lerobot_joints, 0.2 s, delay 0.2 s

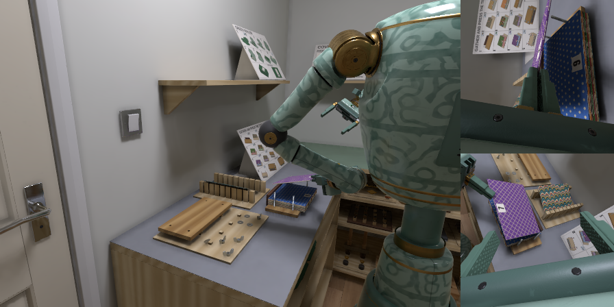R joints 74 -5 -84 38 -70 84 -152, 469 151 330, -39 77 -50, 56 63 54, 110. L joints 23 43 -106 112 3 -138 -91, 270 255 140, 89 35 -30, -25 -18 -95, 3. Torso joints 516. Base. Camera -781 484 507, 96 9 -25, 10 -100 0
{"right_j1.pos": 73.9, "right_j2.pos": -5.3, "right_j3.pos": -83.5, "right_j4.pos": 37.6, "right_j5.pos": -70.2, "right_j6.pos": 84.4, "right_j7.pos": -152.2, "right_grip.pos": 100, "left_j1.pos": 23.0, "left_j2.pos": 42.6, "left_j3.pos": -106.1, "left_j4.pos": 112.1, "left_j5.pos": 2.7, "left_j6.pos": -138.2, "left_j7.pos": -90.6, "left_grip.pos": 3, "t1.pos": 516.1, "forward.pos": 0.0, "left.pos": 0.0, "turn_left.pos": 0.0}

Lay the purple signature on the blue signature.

{"right_j1.pos": 73.9, "right_j2.pos": -5.2, "right_j3.pos": -83.5, "right_j4.pos": 37.7, "right_j5.pos": -70.2, "right_j6.pos": 84.4, "right_j7.pos": -152.2, "right_grip.pos": 100, "left_j1.pos": 21.7, "left_j2.pos": 39.7, "left_j3.pos": -107.1, "left_j4.pos": 104.2, "left_j5.pos": -0.1, "left_j6.pos": -135.8, "left_j7.pos": -87.3, "left_grip.pos": 0, "t1.pos": 516.1, "forward.pos": 0.1, "left.pos": 0.1, "turn_left.pos": 0.0}
